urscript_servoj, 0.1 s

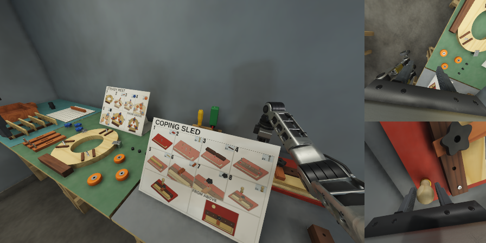R joints 45 46 -4 59 35 -109 121, 469 -541 71, 0 0 -100, -62 78 0, 48. L joints 130 53 -111 86 -68 104 -88, 449 320 324, 0 0 -100, 87 -50 0, 58. Torso joints 444. Base. Head -17 29. Camera 127 -27 484, 84 -26 -48, -30 -96 0
servoj([0.7861, 0.7942, -0.0690, 1.0283, 0.6162, -1.8954, 2.1179]) # right
rq_move(143) # right
servoj([2.2707, 0.9265, -1.9318, 1.5039, -1.1789, 1.8136, -1.5397]) # left
rq_move(121) # left
set_torso([0.444])
set_base([0.000, 0.000, 0.0000])
set_head([-0.3003, 0.5036])

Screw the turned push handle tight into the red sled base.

servoj([0.7888, 0.8318, -0.1382, 1.0318, 0.6937, -1.8711, 1.6885]) # right
set_base([0.000, 0.000, 0.0002])
set_head([-0.2981, 0.5036])
